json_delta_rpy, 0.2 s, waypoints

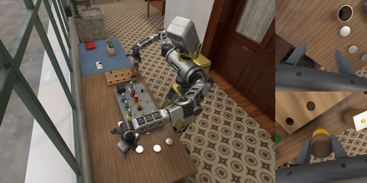R 216 -473 89, 0 0 -100, -39 -92 0, 45. L 591 363 193, 0 0 -100, -90 -44 0, 68. Base. Camera 697 768 1020, -27 -68 -69, -92 38 -2

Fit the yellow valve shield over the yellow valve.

{"right": {"position": {"x": 6.7, "y": 11.6, "z": 38.0}, "rotation": {"roll": 0.5, "pitch": 0.1, "yaw": 1.5}, "grip": 0.32}, "left": {"position": {"x": 0.1, "y": 0.1, "z": -0.1}}, "base": {"forward": -0.1, "left": 0.0, "turn_left": 0.0}}
